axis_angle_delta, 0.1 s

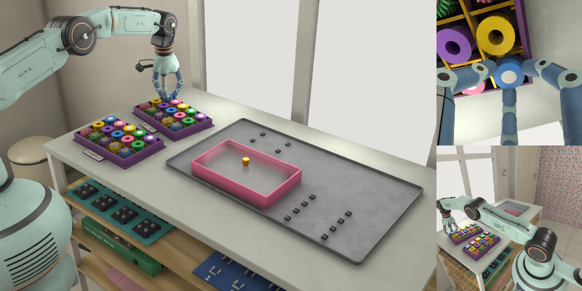R 29 -705 44, 0 0 -100, 58 -81 0, 32, tips 0 -25 147, 21 12 147, -20 12 147. Base. Camera -1076 319 737, 56 -65 -52, -77 -64 -2

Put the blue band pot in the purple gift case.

position: 0.0 0.0 0.0; gripper: 1.7; thumb: 0.0 0.1 -0.1; index: -0.2 -0.1 -0.1; middle: 0.1 -0.1 -0.1
